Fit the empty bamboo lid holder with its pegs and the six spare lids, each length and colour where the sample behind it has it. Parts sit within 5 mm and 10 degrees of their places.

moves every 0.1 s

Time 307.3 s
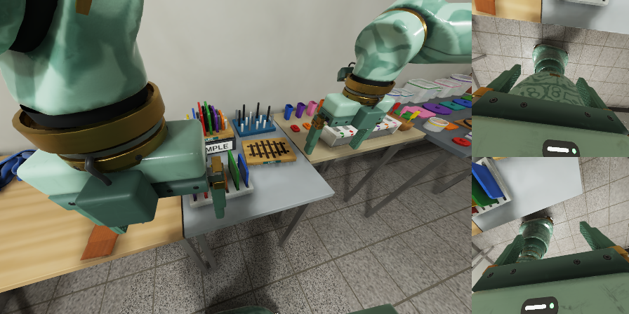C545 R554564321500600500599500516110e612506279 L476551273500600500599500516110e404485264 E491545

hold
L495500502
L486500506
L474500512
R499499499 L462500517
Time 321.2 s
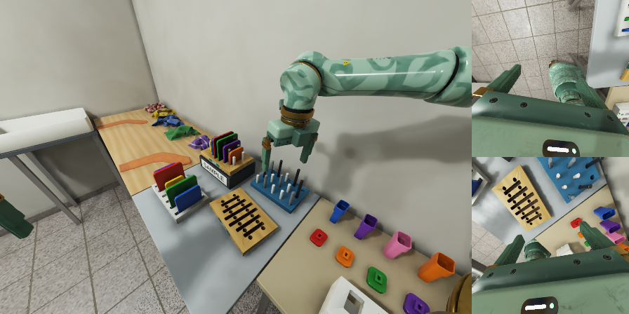C535 R530568338501600502596498526110e594510306 L394564282500600500592500538110e367520215 E478535

R488502553507524499500
R489505556507526498460
R490512555508528498460
R490519553509530498460
R491529547510533498460
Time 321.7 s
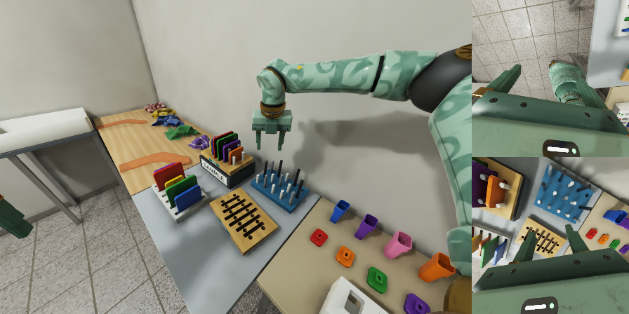C535 R524572366508599512597495478057e576511316 L394564282500600500592500538110e367520214 E478535

R493537539511534498467
R496544528510532499500
R498545517509529499500
R500537508507521499500
R501525503505514499500
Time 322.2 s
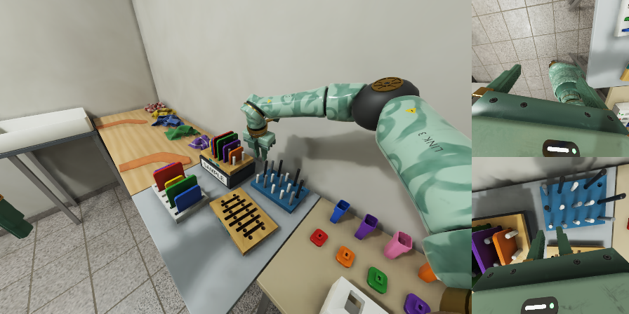C536 R522593380520596519572498431024e563523323 L394564282500600500592500538110e367520214 E478535

R501512501
R500504499501502500500
hold
hold
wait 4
R501498499
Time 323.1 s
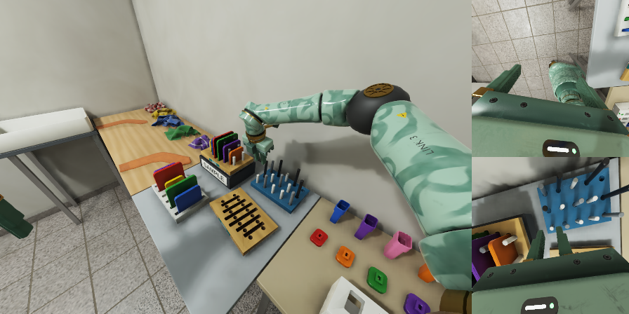C535 R522597380522595520568500426024e563525324 L394564282500600500592500538110e367520214 E478535

hold
R500499500
R500500500
R499505500
R499513499
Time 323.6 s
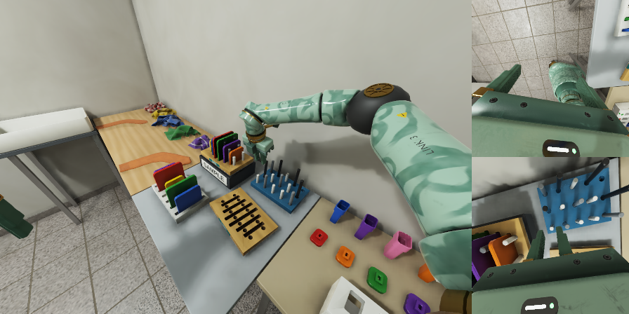C535 R522597380522595520568500426024e563525324 L394564282500600500592500538110e367520214 E478535

R498523500500499500500
R498530500
R499532499
R500532499
R500528499
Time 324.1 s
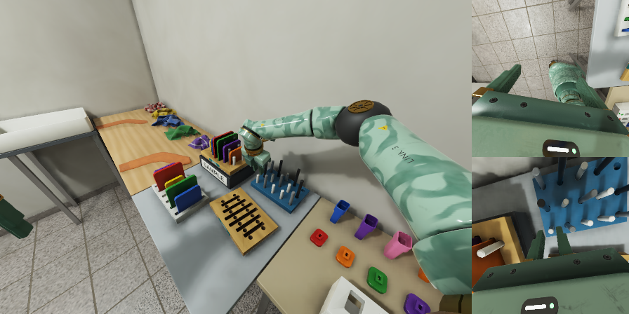C536 R521610380522595520568500427024e560534326 L394564282500600500592500538110e367520214 E478535

R500523499
R500515499
hold
hold
hold
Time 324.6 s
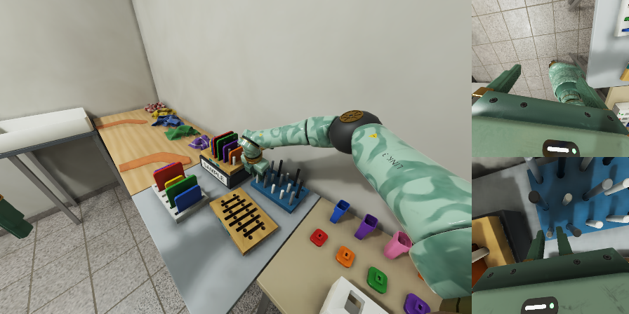C535 R521619380522595520568500427024e559538326 L394564282500600500592500538110e367520214 E478535

R501499500500500500476
hold
hold
hold
hold
hold
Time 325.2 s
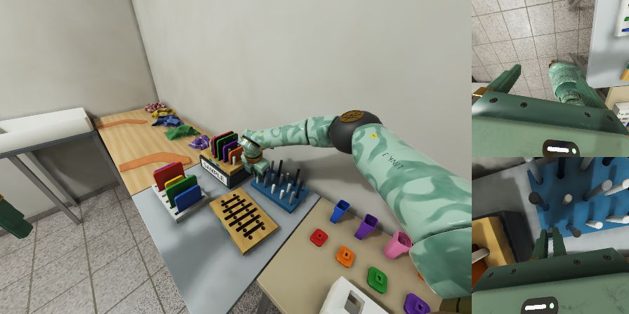C535 R521619380522595520568500427011e559538326 L394564282500600500592500538110e367520214 E478535

R500491500
R499482499
R497474497500502500500
R493471493500504500500
R480476484500505500500
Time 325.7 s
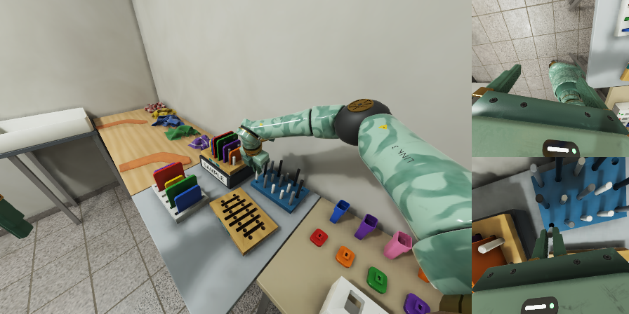C535 R519608378522595520565500424011e560532326 L394564282500600500592500538110e367520214 E478535

R467483474500506500500
R459492467500506500500
R457497465500506500500
R463500469499505500500
R471501476499505501500
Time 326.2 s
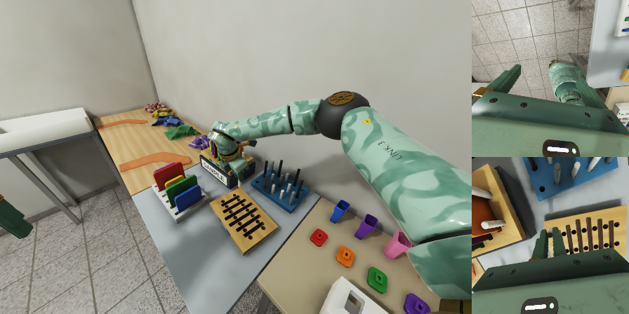C535 R500605364525595518558500419011e548528325 L394564282500600500592500538110e367520214 E478535

R482506485
R492510493
R498507498500500500500
hold
hold
R501505500
